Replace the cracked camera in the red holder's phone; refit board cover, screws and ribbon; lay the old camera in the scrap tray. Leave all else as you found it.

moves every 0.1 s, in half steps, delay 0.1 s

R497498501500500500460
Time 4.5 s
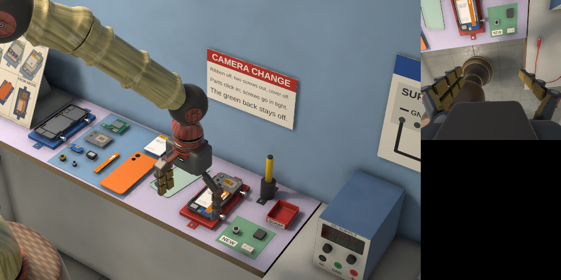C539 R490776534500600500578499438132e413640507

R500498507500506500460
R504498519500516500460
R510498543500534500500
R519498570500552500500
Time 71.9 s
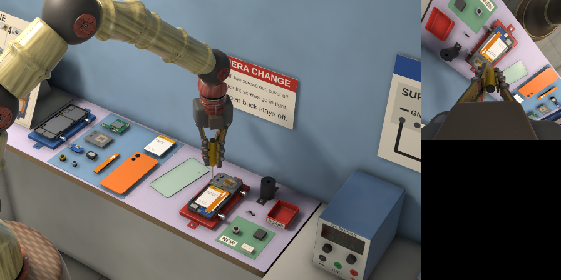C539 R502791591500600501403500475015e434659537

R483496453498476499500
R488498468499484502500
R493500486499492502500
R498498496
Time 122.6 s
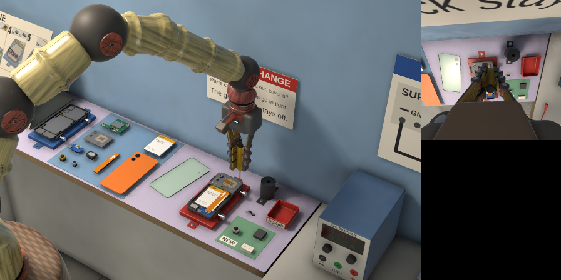C539 R521797594501600502592499462015e446671542

R498500499498382496500
R498500499498382496500
R498500499499382497500
R498500499499382497500
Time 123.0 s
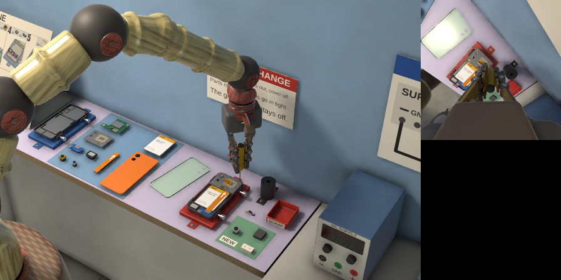C539 R521797595502600502589498545015e446671542

R498500499499382497500
R497500501498382496500
R497500501498382496500
R498500499499386497500
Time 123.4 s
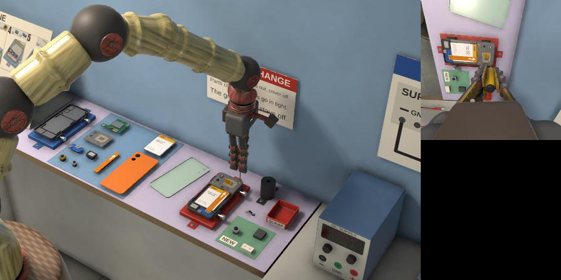C539 R521797595502600502514498599015e446671542

R498500499501414498500
R498498499501446498500
R498494499498472499500
R498490499498498499500
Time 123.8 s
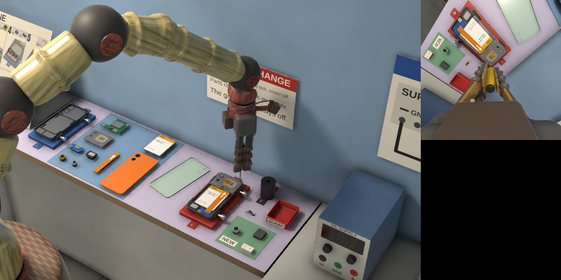C539 R521797595501600502470498595015e446671542

R498490499500548500500
R497492498502594501500
R498494496502614501500
R498496499502618501500
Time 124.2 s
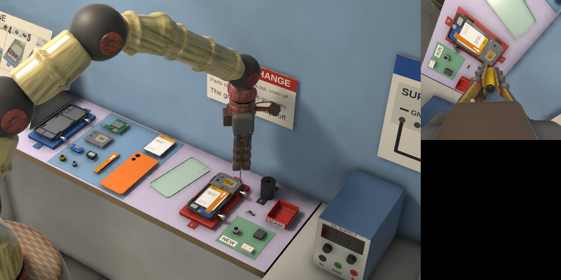C539 R521796595502600502514498599015e446671541

R498496499502620501500
R497496498501620503500
R497496498501620503500
R498496499502620501500
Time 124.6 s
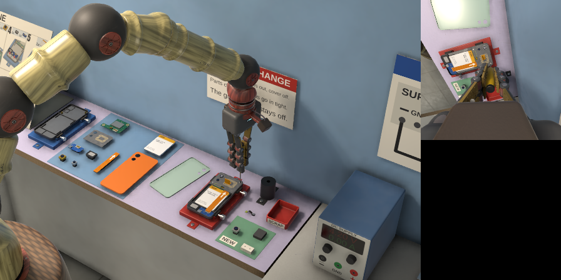C539 R521796594502600501585498552015e446671541

R497496501502620501500
R496496499503620502500
R496496499502620504500
R497496498501620503500
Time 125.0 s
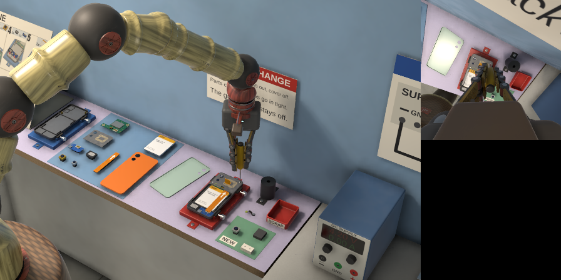C539 R520796595502600502595499468015e446670541

R498496499501620503500
R498498499502620501500
R497496498502620501500
R496496499502620501500
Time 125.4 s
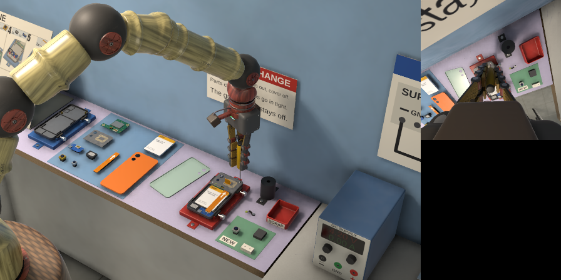C539 R521796594502600501535501406015e446670541

R497496501502620504500
R497496501502620504500
R498496499502620501500
R498496499502620501500
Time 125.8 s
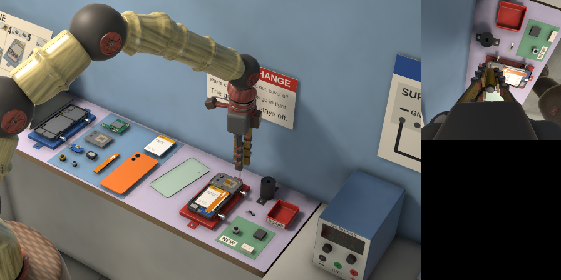C539 R520796595501600502450502413015e446671542

R497496501501620503500
R497498501501612503500
R498502499500572500500
R498506499
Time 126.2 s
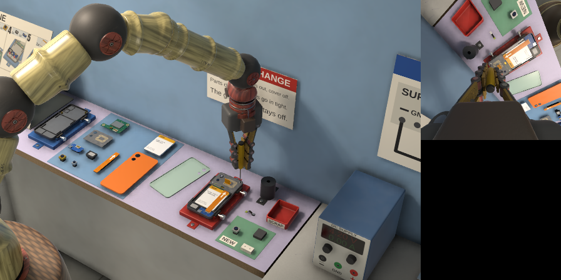C539 R521797595501600501402501481015e446671542

hold
hold
R497502501502500501500
R496500499
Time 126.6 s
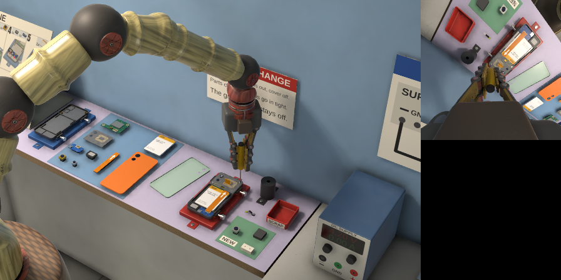C539 R521797595501600501402502483015e446671542

R497496498
hold
R497500498
R497500501
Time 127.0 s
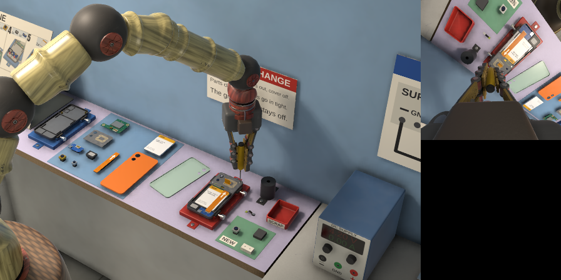C539 R520797595501600502402501483015e446671542

hold
hold
hold
R498498499499456497500
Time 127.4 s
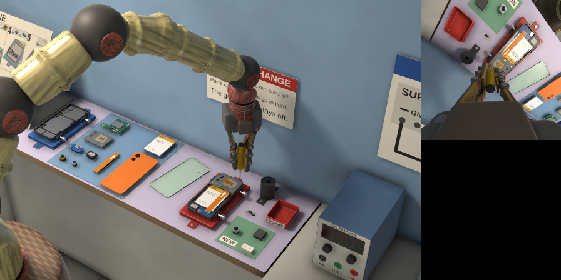C539 R520797595501600502402501482015e446671542

R497498498499412497500
R497500498499394497500
R497500498499394497500
R498500499498394499500
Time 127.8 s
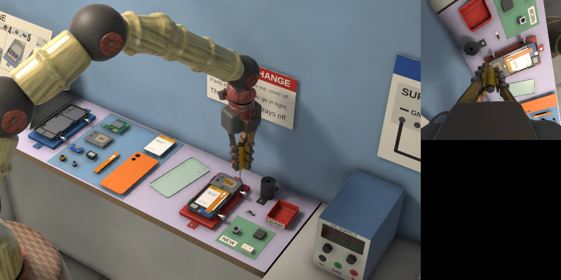C539 R520797595502600502429502430015e446671542

R498500499498394499500
R498500499499394497500
R497500498499392497500
R498500499499392497500
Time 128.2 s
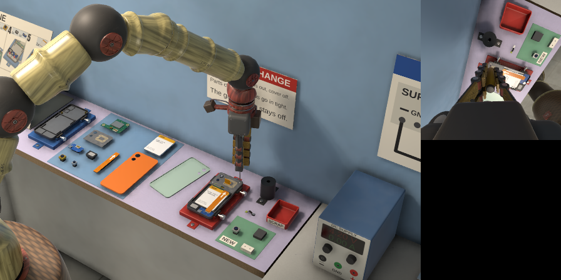C539 R520797595502600501499501400015e446671542

R498500499498394499500
R498500499498394499500
R498500499499394497500
R498500499499394497500
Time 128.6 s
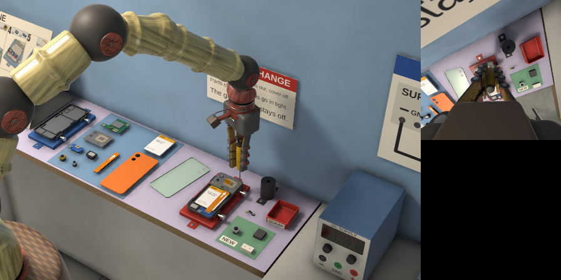C539 R520797595502600501570500429015e446671542

R498500499499392497500
R498500499499392497500
R498500499498398499500
R498500499498422499500
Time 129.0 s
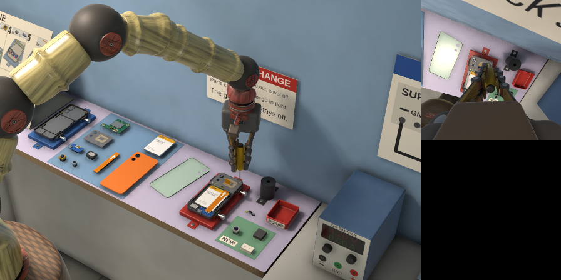C539 R521797595502600502600498508015e446671542

R498500499498450499500
R497500498501476498500
R497500498501492498500
Re512502510
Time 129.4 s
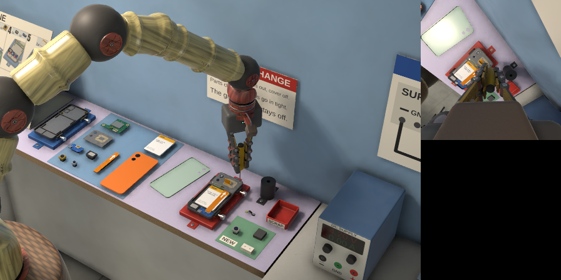C539 R521797595502600502595497531015e446671541

hold
hold
hold
R498494499
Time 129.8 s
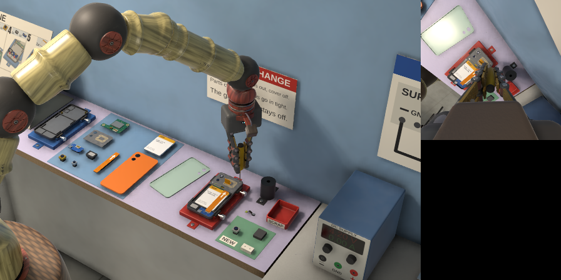C539 R521797595502600502595497531015e446670542

R498486499500502500500
R498472499499510502500
R499460497499520502500
R508462496499534502500
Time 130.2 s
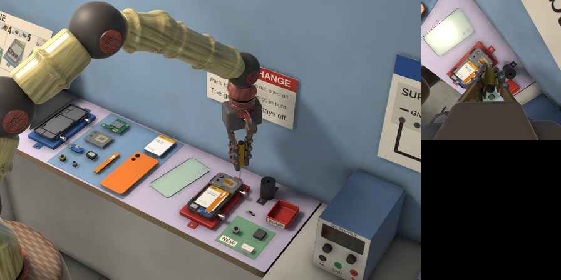C539 R521792594501600501598498522015e445669541

R519470493499546502500
R539482492499564502500
R555490489499580502500
R562498486499580502500
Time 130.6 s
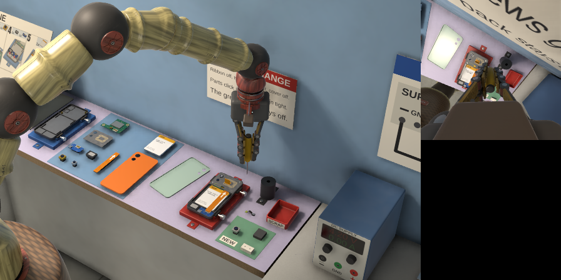C539 R530789593500600500596500472015e450671541

R558502488500570500500
R543504490499546497500
R526504493499522497500
R509500497501508498500
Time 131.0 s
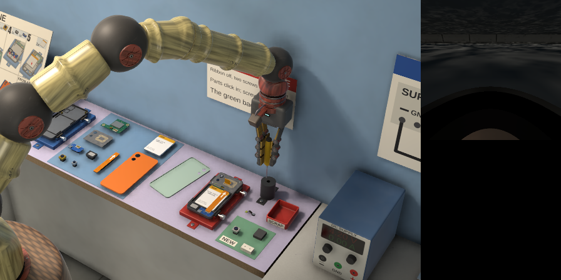C539 R539790591500600500584500446015e456677541

hold
hold
hold
hold
hold
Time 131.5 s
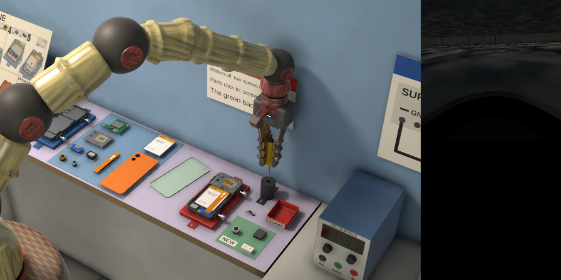C539 R539791591500600500584500445015e456677541

hold
R496496502
hold
hold
hold
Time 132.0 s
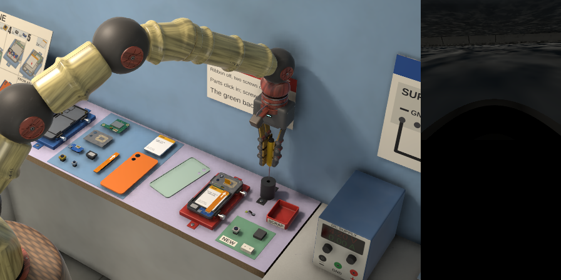C539 R539791591500600500584500445015e456677541

R497508498
R495522497498502499500
R495538497
R497544498
R498542499
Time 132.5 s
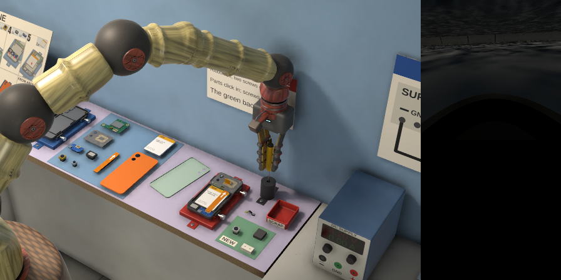C539 R539797591501600499583499445015e458681542

R497534501
R496520499
R496508499
R497500501
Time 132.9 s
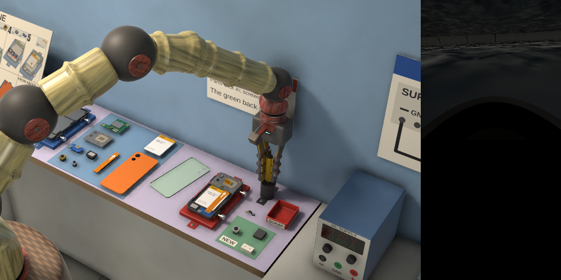C539 R539804591501600499583499445015e459683543

R497502501
hold
hold
R497502501500500500519
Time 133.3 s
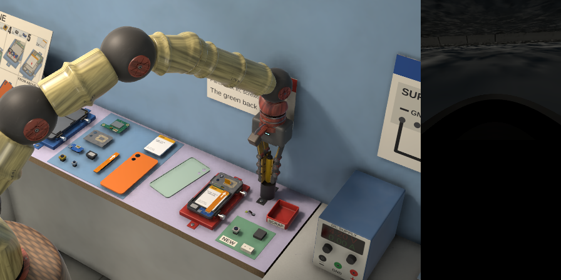C539 R539804591501600499583499445015e459684543

hold
hold
hold
hold
hold
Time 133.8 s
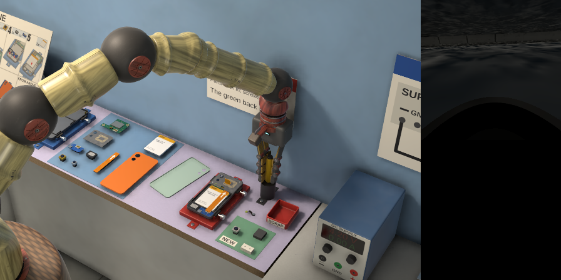C539 R539805591501600499583499445023e460684543

hold
R495494497
hold
hold
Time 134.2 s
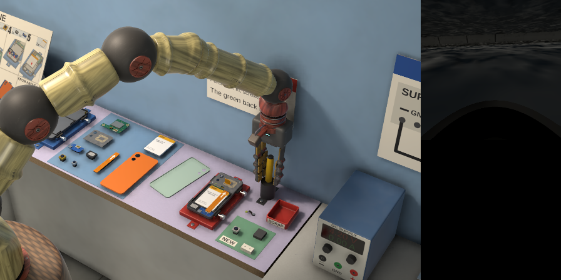C539 R539805591501600499583499445034e459684543

hold
R491494489
R480494475
R469492463500504500500
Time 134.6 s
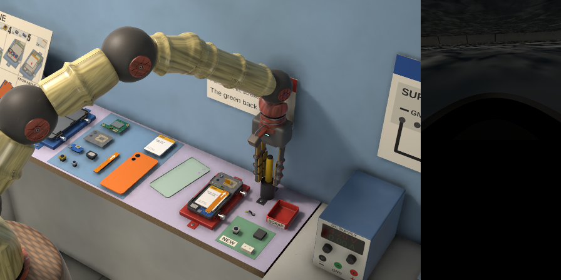C539 R538805589501600499583499445034e458682542

R462494460500512500500
R459496475500532500500
R460496495500554500480
R461498512500570500500
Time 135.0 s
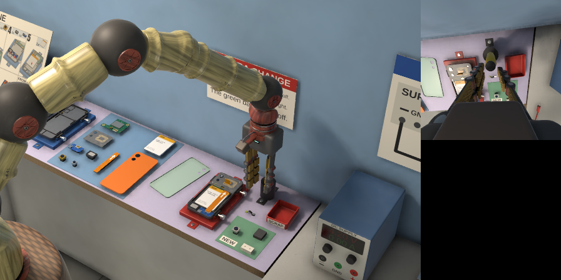C539 R531804583501600500573499432034e454676539

R461498520499578502500
R460498524499580502500
R460498524500580500500
R460498521500580500500
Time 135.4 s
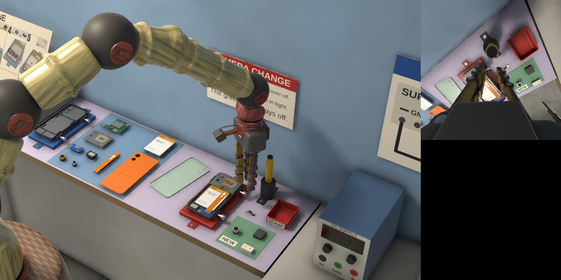C539 R522805588501600499518499402018e450674541

R461498522500580500500
R461498522502580501500
R464498522502576501500
R473496516500558500500
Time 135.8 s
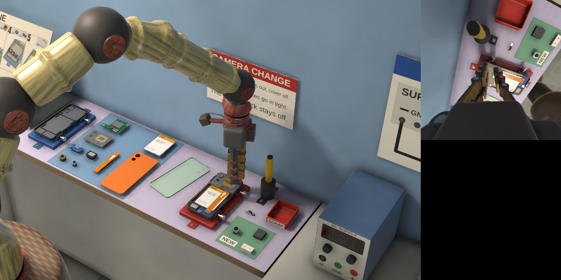C539 R514805593500600500461500408014e446672543

R480498508500538500500
R489498502500520500500
hold
R498496499
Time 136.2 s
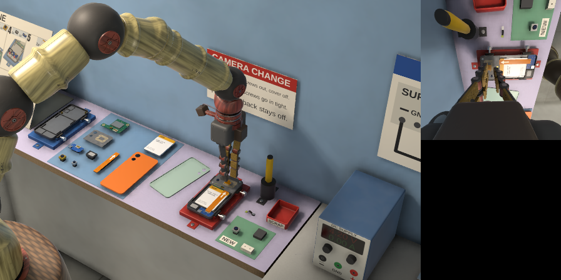C539 R512805594500600499445499417014e445672544

hold
R498498499
R498504499
R500510500
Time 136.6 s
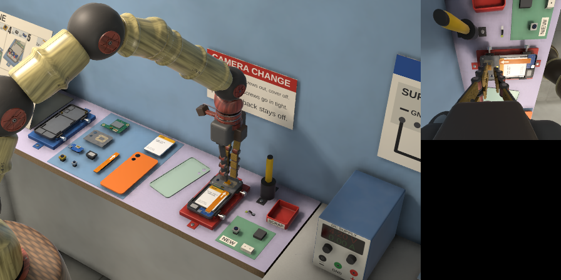C539 R512806594500600499445499417014e445672544

R500516500
R498520499503500499500
R498516499
R498506499
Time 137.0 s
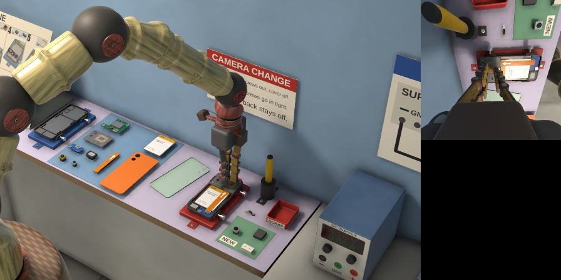C539 R512810595500600500445500417014e446674545

hold
R497496498498500499486
hold
R497496501
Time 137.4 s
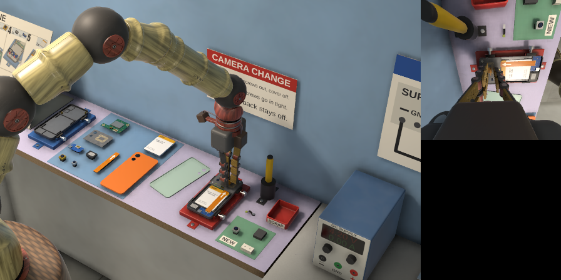C539 R512810594501600500445500417014e446674545

hold
hold
hold
hold
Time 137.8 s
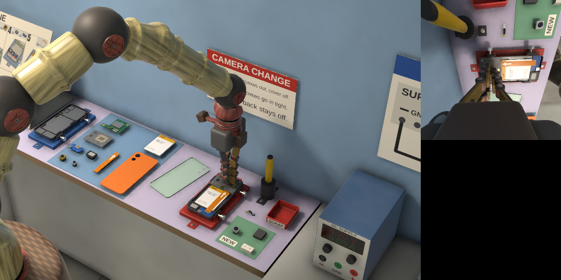C539 R512811595501600500445500417001e446674545

hold
R498494499
R498492499
R498488499
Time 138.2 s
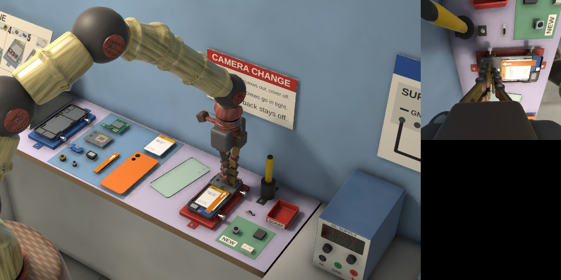C539 R512811595500600500445500417000e446674545

R498484499
hold
hold
hold
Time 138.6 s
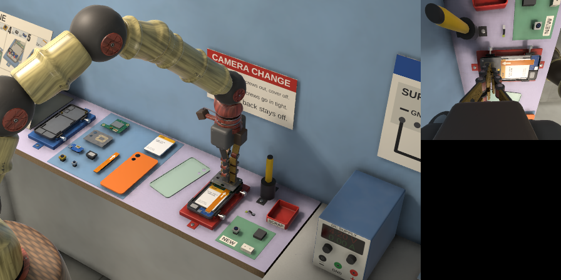C539 R512809595501600500445500417000e446673545

hold
hold
hold
R498496496
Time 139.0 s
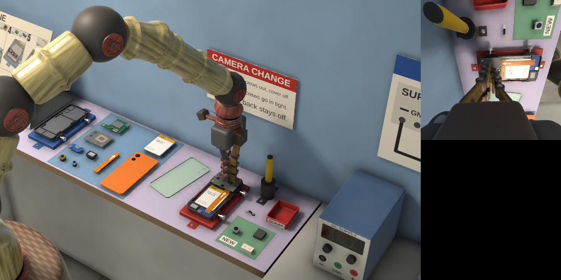C539 R512809595501600500445500417000e446673545

R498496496
hold
hold
R498486499
R499476494
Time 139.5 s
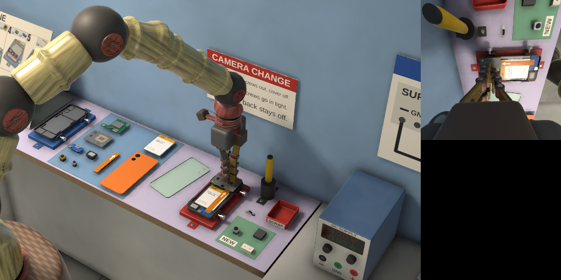C539 R512809594500600500445500417000e446673544

R505474484
R513482470
R523490451
R532496433
